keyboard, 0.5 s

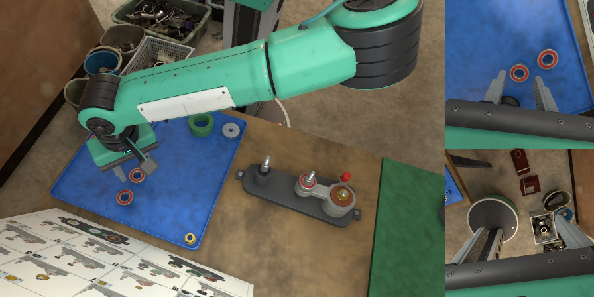R -436 312 690, 1 100 0, -90 0 45, 110. L -159 588 307, 0 100 1, -86 0 -52, 44. Camera 1472, 3 85 52, 100 -4 0

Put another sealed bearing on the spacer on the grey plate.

L> d1 f12
